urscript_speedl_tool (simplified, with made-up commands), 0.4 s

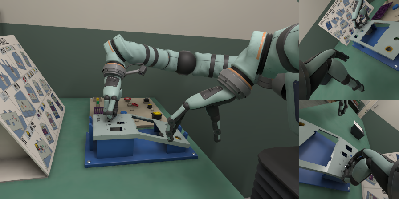R -87 233 566, 0 100 0, -11 0 -99, 9, tips 15 24 90, 15 55 92, 6 37 61. L 104 197 408, -4 100 0, 100 4 6, 81, tips 13 10 103, 17 -88 105, 3 -88 105. Base. Camera 294, 2 29 96, 100 -7 0

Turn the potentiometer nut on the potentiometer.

right: speedl(in_tool([0.001, 0.002, -0.002, -0.01, 0.00, -0.06]), a=5)
right: rq_move(228)
right: set_thumb([0.000, 0.002, 0.000])
right: set_index([-0.002, -0.004, 0.000])
right: set_middle([0.000, 0.000, 0.000])
left: speedl(in_tool([-0.001, 0.000, 0.000, 0.00, 0.00, 0.00]), a=5)
left: rq_move(0)
left: set_thumb([0.000, 0.000, 0.000])
left: set_index([0.000, 0.000, 0.000])
left: set_middle([0.000, 0.000, 0.000])
set_base([0.000, 0.000, 0.000])
